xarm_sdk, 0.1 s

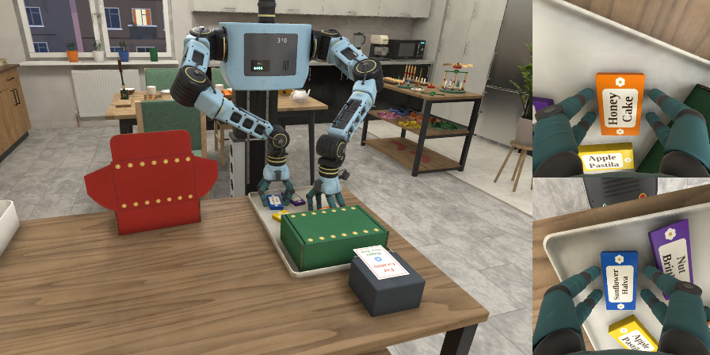R 368 -51 819, 0 0 -100, 16 99 0, 55, tips 19 -35 131, 19 36 131, -19 36 131, -19 -35 131. L 493 74 819, 0 0 -100, 95 32 0, 71, tips 19 44 131, 19 -43 131, -19 -44 131, -19 44 131. Base. Camera 1395 -394 1371, -88 27 -40, 28 96 2
right.set_servo_cartesian([368.1, -50.6, 819.4, -179.8, 0.0, 170.7])
right.set_gripper_position(419)
right.move_thumb(18.6, -35.0, 131.3)
right.move_index(18.6, 36.2, 131.0)
right.move_middle(-18.6, 35.9, 131.0)
right.move_ring(-18.6, -35.4, 131.3)
left.set_servo_cartesian([493.0, 74.3, 818.6, 179.9, 0.1, 108.8])
left.set_gripper_position(539)
left.move_thumb(18.5, 43.7, 130.8)
left.move_index(18.6, -43.4, 130.7)
left.move_middle(-18.6, -44.2, 130.8)
left.move_ring(-18.6, 43.9, 130.9)
base.move(0.0, 0.0, 0.0)

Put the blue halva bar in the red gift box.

right.set_servo_cartesian([368.1, -51.1, 817.3, -179.6, 0.0, 170.7])
right.set_gripper_position(364)
right.move_thumb(18.6, -27.8, 131.4)
right.move_index(18.6, 36.2, 131.1)
right.move_middle(-18.6, 29.4, 131.1)
right.move_ring(-18.6, -28.2, 131.4)
left.set_servo_cartesian([493.1, 74.8, 816.3, 180.0, -0.1, 108.8])
left.set_gripper_position(428)
left.move_thumb(18.5, 35.7, 130.8)
left.move_index(18.6, -36.0, 130.6)
left.move_middle(-18.6, -41.8, 130.7)
left.move_ring(-18.6, 36.2, 130.8)
